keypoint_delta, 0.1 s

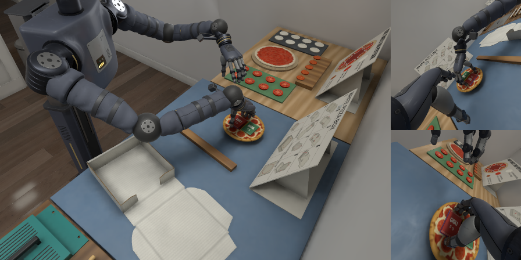R 203 771 813, 1 100 0, 65 -1 76, 75, tips 15 2 125, 21 91 126, 4 92 125, -13 92 122, -28 94 108. L 169 669 966, 13 93 -33, -35 36 87, 96, tips 15 12 123, 21 -105 124, 4 -107 125, -13 -107 122, -28 -104 102. Base. Camera 821, 2 72 69, 100 -3 0

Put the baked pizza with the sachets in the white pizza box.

R500491499503499503497499496t500502500i500499500m500498500r500498500l501498501 L501501499t500494501i500504500m500504500r500504500l500502501 B500500500
